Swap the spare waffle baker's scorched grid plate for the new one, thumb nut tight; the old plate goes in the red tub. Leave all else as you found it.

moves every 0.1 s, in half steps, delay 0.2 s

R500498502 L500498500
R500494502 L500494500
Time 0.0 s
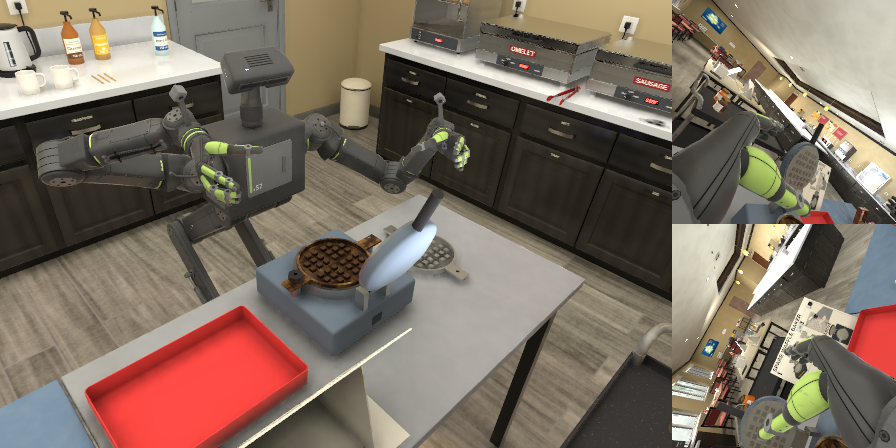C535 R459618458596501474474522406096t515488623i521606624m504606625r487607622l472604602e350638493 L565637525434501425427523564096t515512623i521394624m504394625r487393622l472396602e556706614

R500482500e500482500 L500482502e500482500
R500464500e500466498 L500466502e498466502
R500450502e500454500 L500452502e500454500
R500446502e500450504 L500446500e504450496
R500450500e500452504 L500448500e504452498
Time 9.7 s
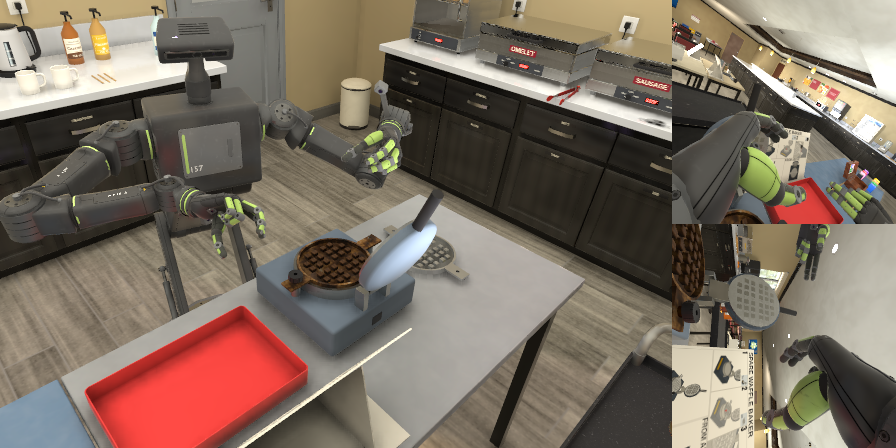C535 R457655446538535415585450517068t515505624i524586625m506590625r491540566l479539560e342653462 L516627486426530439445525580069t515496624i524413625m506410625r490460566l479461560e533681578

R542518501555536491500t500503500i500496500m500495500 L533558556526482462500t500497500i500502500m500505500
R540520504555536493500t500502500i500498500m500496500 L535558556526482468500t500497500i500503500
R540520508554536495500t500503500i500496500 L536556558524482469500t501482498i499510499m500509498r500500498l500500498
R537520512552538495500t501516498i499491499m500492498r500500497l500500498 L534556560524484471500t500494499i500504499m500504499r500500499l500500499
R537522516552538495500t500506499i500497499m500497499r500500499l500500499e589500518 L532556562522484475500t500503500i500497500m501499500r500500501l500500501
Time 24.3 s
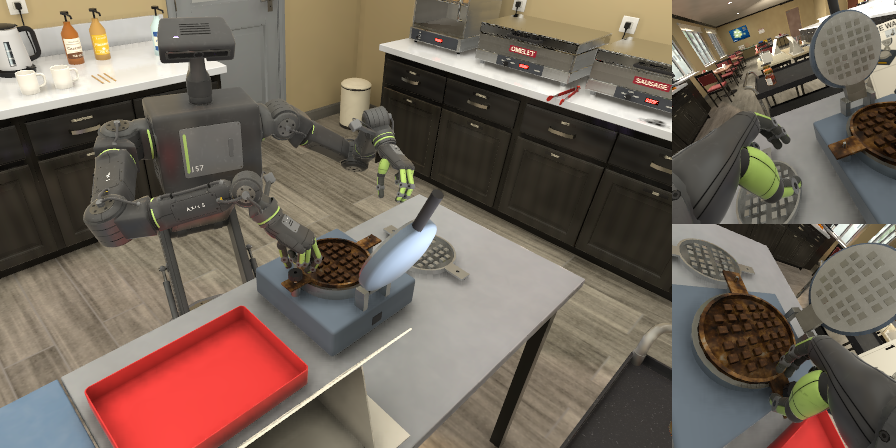C535 R485684466500600499599500483029t515525624i524568625m506569625r490540566l479539559e387654462 L541672528490590457431525568048t515484624i524422625m506422625r490460566l479461560e522689618

R494498439
R470500464t497507499
R440498494
R458496529t500501500
R499496556t501500500
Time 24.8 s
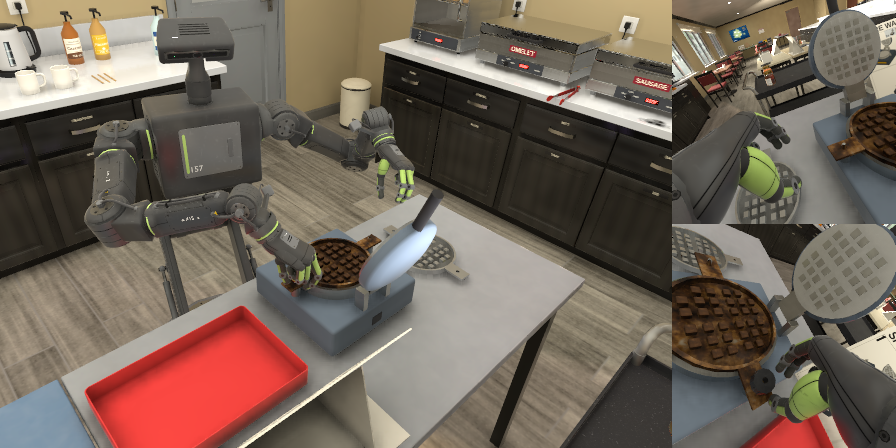C535 R482685453500600500599500483030t515524624i524569625m506569625r490540566l479539559e385655461 L541672527490590457431525568048t515484624i524422625m506422625r490460566l479461560e522689618

R511500577e518496503
R510502593e516496503
R527502552i501489499
R548500499i500497499m500490498
R522500463m500497500
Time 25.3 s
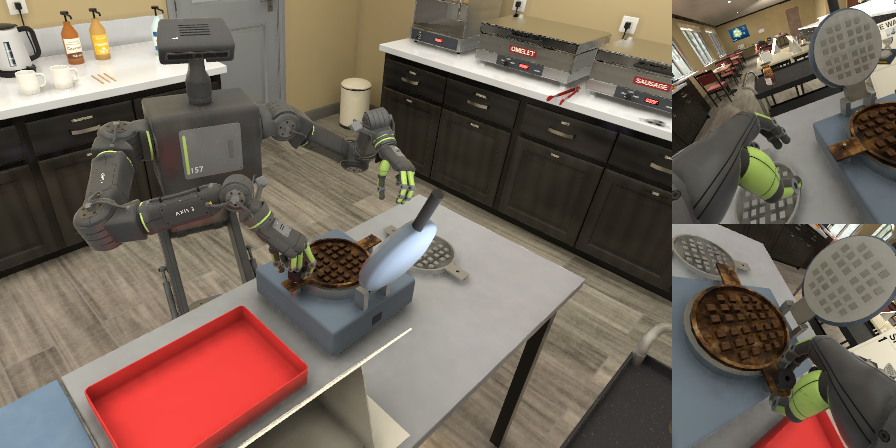C535 R480684465501600499598499483035t515525624i524572626m506578626r490540566l479539559e382655460 L542672527490590457431525568048t515484624i524422625m506422625r490460566l479461560e521689618

R479502455i500501500m500500501
R470500468
Rm500501500
R498496504
Rt500504500m500494499
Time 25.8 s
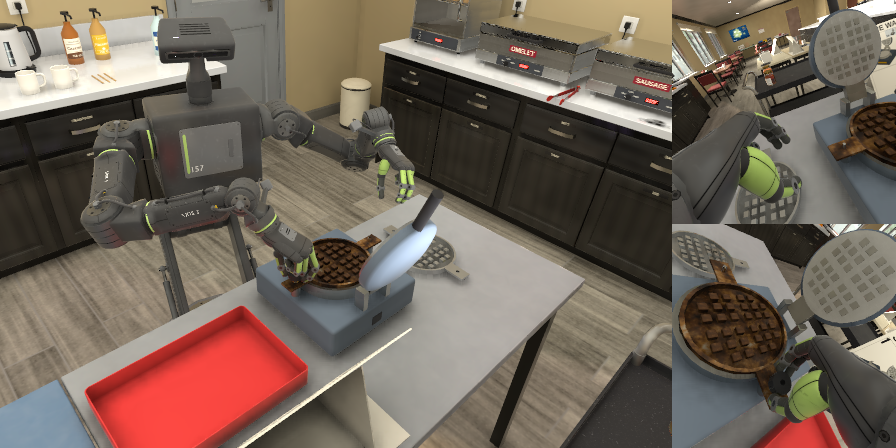C535 R482685459500600500599500483030t515524624i524570625m506569626r490540566l479539559e384655461 L541672527490590457431525568048t515484624i524422625m506422625r490460566l479461560e522689618

Rm500495500
Rt500504500m500495500
Ri499498499m500499499
Rt500509498i499495499m500496498r500500498l500500499
Rt501515496i499493499m499493497r500500497l500500497
